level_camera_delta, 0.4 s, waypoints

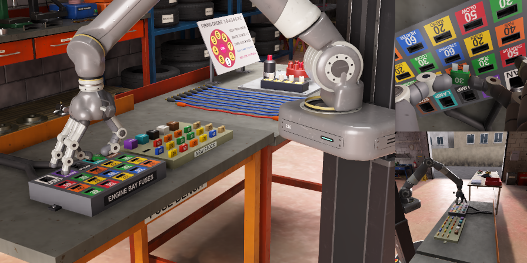R -265 502 1448, 0 100 0, -83 0 -56, 23, tips 0 -26 158, 30 95 176, 0 20 160, -30 101 174. Base. Camera 563, 0 29 96, 100 2 0

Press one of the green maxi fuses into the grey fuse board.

R500500619500529500485t500504499i500500500m500495498r500500500 B500500500
